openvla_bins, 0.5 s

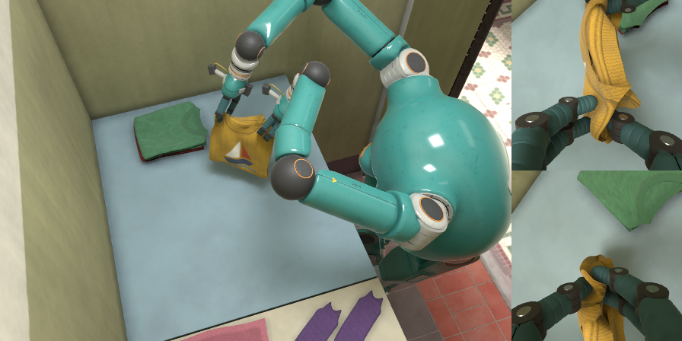R -92 -153 1431, -34 65 68, 37 -57 73, 1, tips 0 -12 145, 12 3 147, -12 9 145. L 28 -107 1402, -48 50 72, 39 -61 69, 2, tips 0 10 145, 12 -7 146, -12 -10 145. Base. Camera 1340, -2 -55 -84

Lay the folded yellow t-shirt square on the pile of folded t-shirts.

128 128 128 128 128 128 0 128 128 128 128 128 128 128 128 128 128 128 128 128 128 128 0 128 128 128 128 128 128 128 128 128 126 130 120
